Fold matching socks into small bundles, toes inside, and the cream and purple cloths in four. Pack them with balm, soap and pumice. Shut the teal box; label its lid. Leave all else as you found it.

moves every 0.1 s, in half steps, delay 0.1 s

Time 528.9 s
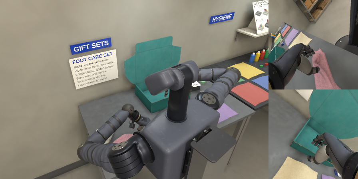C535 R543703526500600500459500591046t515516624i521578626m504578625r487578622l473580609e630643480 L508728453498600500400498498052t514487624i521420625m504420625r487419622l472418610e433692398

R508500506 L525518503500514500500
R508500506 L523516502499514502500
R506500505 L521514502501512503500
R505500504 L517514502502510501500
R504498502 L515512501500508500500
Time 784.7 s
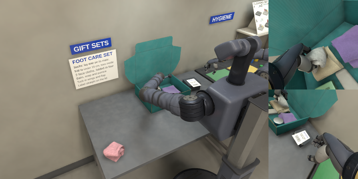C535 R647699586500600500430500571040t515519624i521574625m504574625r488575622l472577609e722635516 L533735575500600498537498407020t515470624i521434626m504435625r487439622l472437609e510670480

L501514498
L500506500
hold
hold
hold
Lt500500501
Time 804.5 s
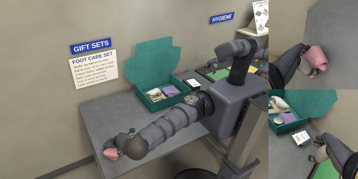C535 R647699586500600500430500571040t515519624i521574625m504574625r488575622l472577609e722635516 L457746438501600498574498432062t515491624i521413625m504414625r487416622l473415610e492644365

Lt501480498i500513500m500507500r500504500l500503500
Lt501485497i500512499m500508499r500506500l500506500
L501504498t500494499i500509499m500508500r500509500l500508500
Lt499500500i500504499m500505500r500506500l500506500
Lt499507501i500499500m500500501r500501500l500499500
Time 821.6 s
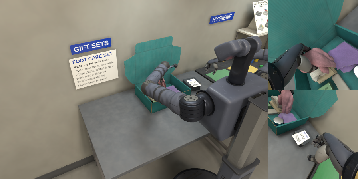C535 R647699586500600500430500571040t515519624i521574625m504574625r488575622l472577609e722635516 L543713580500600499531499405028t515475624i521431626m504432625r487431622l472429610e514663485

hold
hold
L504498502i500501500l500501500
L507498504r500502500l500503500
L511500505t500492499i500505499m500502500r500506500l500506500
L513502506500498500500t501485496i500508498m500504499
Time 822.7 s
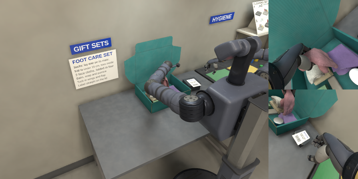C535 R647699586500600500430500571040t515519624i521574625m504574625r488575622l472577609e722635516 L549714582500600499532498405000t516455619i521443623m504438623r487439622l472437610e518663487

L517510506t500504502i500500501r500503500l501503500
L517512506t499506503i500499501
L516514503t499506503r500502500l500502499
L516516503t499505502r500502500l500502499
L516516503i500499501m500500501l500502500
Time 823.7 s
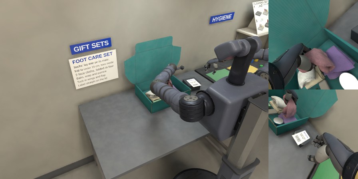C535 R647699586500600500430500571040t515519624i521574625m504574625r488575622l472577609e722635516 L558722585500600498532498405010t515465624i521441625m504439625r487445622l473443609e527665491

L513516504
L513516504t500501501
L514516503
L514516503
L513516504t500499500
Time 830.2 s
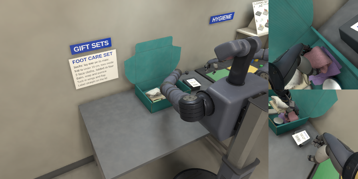C535 R647699586500600500430500571040t515519624i521574625m504574625r488575622l472577609e722635516 L569735589500600499532499405066t515494625i521413625m504413625r487413622l473410609e543672494

hold
L500498500500500500500t500502500
Lt500501500m500499500r500499500
Lt500502500i499498500m500497500r500497500l500498500
Lt500501500i499499500m500499500r500499500l500499500
Lt500504500i500496500m500496500r500496500l500496499
L498500499l500496498
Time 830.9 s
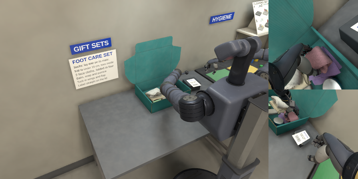C535 R647699586500600500430500571040t515519624i521574625m504574625r488575622l472577609e722635516 L569735589501600498532498405074t515498625i521409625m504408625r487408622l473408608e543672494

hold
Ll499497499
Lt500503500i500497500m500497500r500497500l499495498
hold
hold
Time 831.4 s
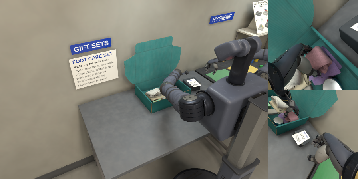C535 R647699586500600500430500571040t515519624i521574625m504574625r488575622l472577609e722635516 L569735589501600498532498405083t515502625i521404625m504404625r487404622l472404606e543672494

Lt500501500i500499500m500499500r501499500l500499499
Lt500502500i500498500m500497500r501497500l500498499
Lt500501500i500499500m500499500r500499500
Lt500504500i500496500m500496500r500496500l499495498
hold
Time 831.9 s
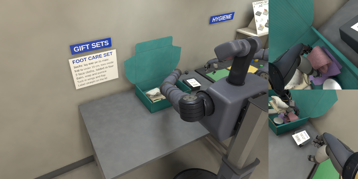C535 R647699586500600500430500571040t515519624i521574625m504574625r488575622l472577609e722635516 L569735589501600498532498405089t515505624i521401625m504401625r488401622l472402605e543672494

Ll500498499
hold
Lt500502499i500498499m500497500r500497500l500498499
L501498498
hold
Lt500501500
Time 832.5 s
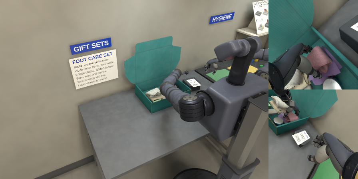C535 R647699586500600500430500571040t515519624i521574625m504574625r488575622l472577609e722635516 L569735589501600498532498405096t515509624i521397625m504396625r488396622l472398603e543672493

hold
hold
hold
Lt500499501i500501501m500501500r500501500l500501500
Lt500502500i500498500m500498500r500498500l500498499
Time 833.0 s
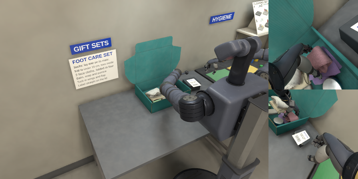C535 R647699586500600500430500571040t515519624i521574625m504574625r488575622l472577609e722635516 L569735589501600498532498405096t515510624i521396624m504396625r488395622l472397603e543672493

hold
Ll500498499
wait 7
L498500499
hold
hold
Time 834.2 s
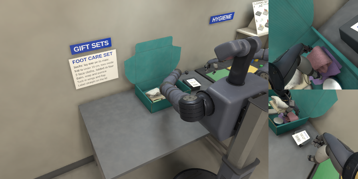C535 R647699586500600500430500571040t515519624i521574625m504574625r488575622l472577609e722635516 L569735589501600498532498405096t515512623i521395625m503394625r487393622l472395602e543672493

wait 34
L503500499
L506500496502500501500
L511500496504500502500
L511502496505500503500
L511502496505500503500
L510502498505502503500
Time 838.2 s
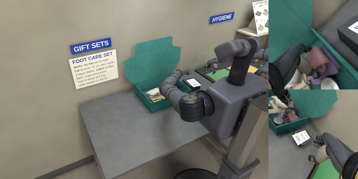C535 R647699586500600500430500571040t515519624i521574625m504574625r488575622l472577609e722635516 L571735588500600501532501405096t515512623i521395625m503394625r488393622l472395602e542672493

L510502503506502501500
L509504504506500501500
L507506504505500503500
L505506504505500503500
L502504505
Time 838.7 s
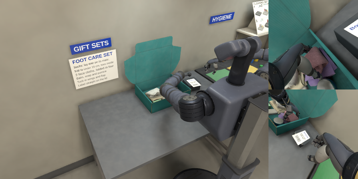C535 R647699586500600500430500571040t515519624i521574625m504574625r488575622l472577609e722635516 L573736589498600506531507405096t515512623i521395625m503394625r488393622l472395602e543674493

L498504508502500501500
L497504512
L496502513
L494500513
L495500511
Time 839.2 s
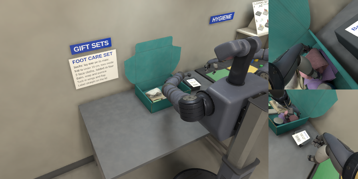C535 R647699586500600500430500571040t515519624i521574625m504574625r488575622l472577609e722635516 L573738592497600508531508405096t515512623i521395625m503394625r488393622l472395602e547674493

L495500511
L495498511
L495498511
L495500511
L496500507
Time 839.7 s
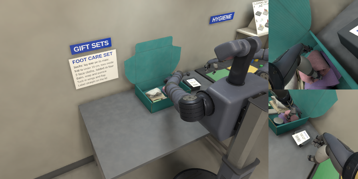C535 R647699586500600500430500571040t515519624i521574625m504574625r488575622l472577609e722635516 L571738595497600508531508405096t515512623i521395625m503394625r488393622l472395602e551673494

L497500505
hold
hold
hold
hold
hold
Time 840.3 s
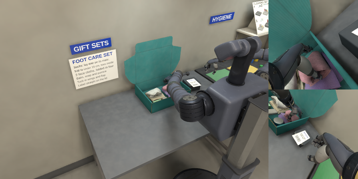C535 R647699586500600500430500571040t515519624i521574625m504574625r488575622l472577609e722635516 L571738596497600508531509405096t515512623i521395625m503394625r488393622l472395602e554672495

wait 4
L500498496
L503496490
L505496485
L504494482
L503488486500498500500e470492497
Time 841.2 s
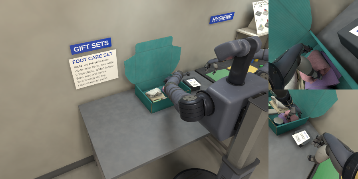C535 R647699586500600500430500571040t515519624i521574625m504574625r488575622l472577609e722635516 L572737594497600508531509405096t515512623i521395625m503394625r488393622l472395602e550673494

L502482487
L500476491
L498474495
L496472494
L497472492
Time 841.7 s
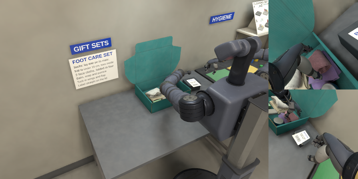C535 R647699586500600500430500571040t515519624i521574625m504574625r488575622l472577609e722635516 L572731591497600508532509406096t515512623i521395625m503394625r488393622l472395602e543671494

L496474494
L495478491500502500500
L494478490
L492478489
L493478488
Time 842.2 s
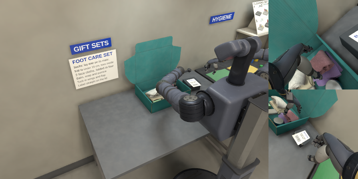C535 R647699586500600500430500571040t515519624i521574625m504574625r488575622l472577609e722635516 L571724589497600509531509405096t515512623i521395625m503394625r488393622l472395602e537668493

L490480488500502500500
L490480488
L489480486
L487482485
L485482486498502499500e474486494
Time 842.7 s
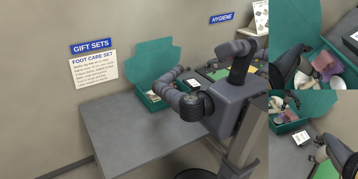C535 R647699586500600500430500571040t515519624i521574625m504574625r488575622l472577609e722635516 L568719585497600509531509405096t515512623i521395625m503394625r488393622l472395602e530666492

L485482486e471484490
L483482485
L484484483
L484484483500502500500
L483486485
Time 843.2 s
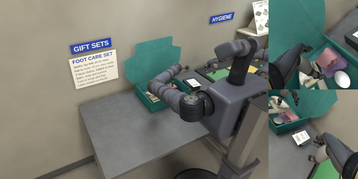C535 R647699586500600500430500571040t515519624i521574625m504574625r488575622l472577609e722635516 L564715581497600508530509405096t515512623i521395625m503394625r488393622l472395602e523664489

L485488486
L490492488
L492494494
L495496496
hold
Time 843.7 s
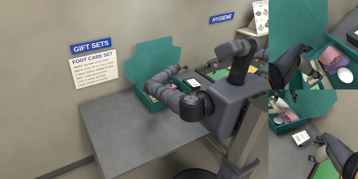C535 R647699586500600500430500571040t515519624i521574625m504574625r488575622l472577609e722635516 L560712578497600508529509405096t515512623i521395625m503394625r488393622l472395602e518663487

hold
hold
hold
hold
hold
L500500500
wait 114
R497498501500502500500t500503500i500498500r500499500l500499500 L495498496501500498500r500501500
R496498503501504503500t501508499i500495499m500498500 L489494490502500496500t500499501i499500500m501501500r500502500l500501501
R494496504500506504500t500503500i500498500m500499500l500499500e503510499 L482492487504498495500
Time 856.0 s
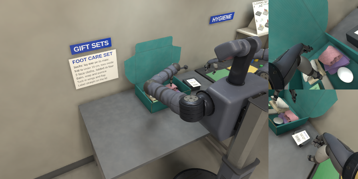C535 R647699586500600500431500572040t515520624i521574625m504574625r488575622l472577609e722635517 L560711577498600508529509405096t515512623i521395625m503394625r488393622l472395602e517663486

R493496505500508504500t500498500i500501500 L479490483505498494500t500498501i500502501m500502500r500502500l500502501
R494496508501508507500 L475488479505498494500t500498501m500502500
R491492509502510510500 L472486475506498492500t500497501i500503501m500503500r500503500l500501501
R490492511502512510500e499508502 L468486473504498491500t500492502m500501500l500501501e455498465
R487492514502512510500e498508504 L463484471505496489500t500496501i500503500m500503500l501500500e454496462
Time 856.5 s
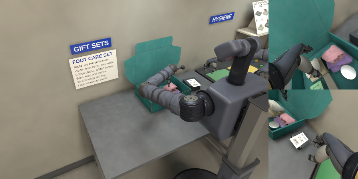C535 R645698588494600501436495577038t515521624i521573625m504573625r488574622l472576609e722636517 L554708573503599514531512406096t515510624i521397625m504397625r488397622l472398603e508664480

R486492515501514512500 L458482468508496488500t500497501i500501500m500501500r500502500l500503501e449500453
R484490519500516513500 L454480466509496487500t500492501i500503501m500503500r500504500l500504502
R483488521502516514500 L450480465509496487500t500499500i500502500m500501500l500503501
R481488520502516514500 L449480468509494487500t500497500m500502500r500504500l500503502
R481490520502516514500 L448480470509494487500t500504499i500499499m500503500r500502500l500498499
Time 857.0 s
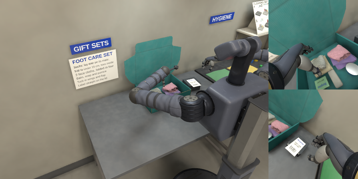C535 R640695593482598504449488585038t515520624i521573625m504573625r488574622l472576609e720637518 L542703564514597522536515408086t515501626i521401626m504400625r488402622l472402605e494664467

R483490521502516514500 L449480473509496487500t500501499i500500498m500505500r500504500l500504502
R484488523499512515500 L446482474508496488500i500502498m500505500r500504500l500501501e464492442
R484488528497508519500 L446482474507496490500t500497499i500504498m500505500r500504500l500504502
R483488530497506521500 L443480475508496488500i500501499m500505500r500503500l500503501
R483488530495504520500 L443482476508496488500t500496500i500504500m500505500r500504500l500505502
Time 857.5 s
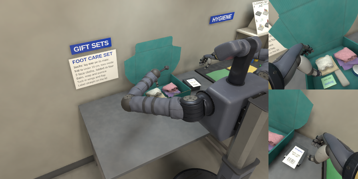C535 R635692600468595506462481591038t515520624i521573625m504573625r488574622l472576609e718637521 L528697557524592531543518411081t515502625i521408626m504406625r488407622l472404607e484663451

R481488529495504520500 L441482475508496488500t500496500m500504500
R481486531497504521500 L441482475508496488500t500496500i500505500m500505500r500504500l500504501
R481488531497506521500 L441484475507496490500t500496500
R481490531496506522500 L442482478509496491500t500496500i500504500m500504500r500504500l500504500e484482450
R480490532496504522500 L443484479510496489500t500496500m500503500l500502500e487486449
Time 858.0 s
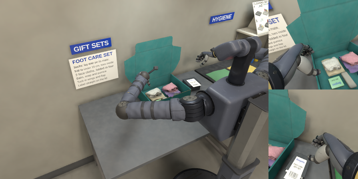C535 R629688608451587504470479593038t515520624i521573625m504573625r488574622l472576609e713637526 L512692550532586539548520415068t515496625i521413625m504413625r488412622l472411609e478662435

R480492532497504521500 L445484480508496488500t500496500i500504500m500504500r500504500l500503500e491490455
R478492532497506521500 L445484480508496488500t500496500
R476492531495506520500 L446484483508496488500t500496500i500504500m500504500r500504500l500504500
R474492530495506520500 L446486487509496487500t500496500
R473492532497504521500 L444486492512494484500t500496500i500504500m500504500r500504500l500504500
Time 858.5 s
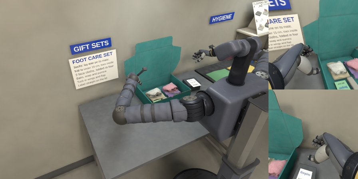C535 R622685616435576503478478595038t515520624i521573625m504573625r488574622l472576609e707642531 L498688545539580546553522418059t515491625i521417625m504417625r488417622l472415609e476659423

R473494532497504521500 L437486502513494482500t500496500
R474496530497506521500e476540513 L432486511513494482500m500501500r500504500l500503500
R473498527496506522500e473546514 L435486519513492482500t500491499i500505499m500503499
R477500524495506520500e476546508 L440490526513492482500t500496500i500504500m500504500r500504500l500503500
R478500523497506521500 L451494536513494482500t500499500i500501500m500501500
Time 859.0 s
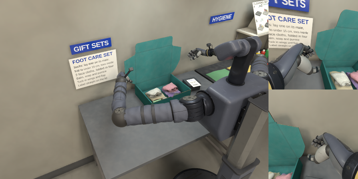C535 R614683625421561503487479597038t515520624i521573625m504573625r488574622l472576609e700652535 L480683547548565558562522425047t515484624i521422625m504422625r488422622l473421609e475658420

R478500523497504521500 L463498540513494482500t500496499i500503500m500502500l500502500
R478500523497504521500e467546508 L470500543514492480500t500499500i501501500m500502500
R478502518495504520500e470546503 L475504546514492480500t500495500i500503500m500502500l500501500
R481502515495504520500e470542503 L480504546513492482500t500501500i501500500
R483500516496506518500e470538501 L483504543512492484500t500501500
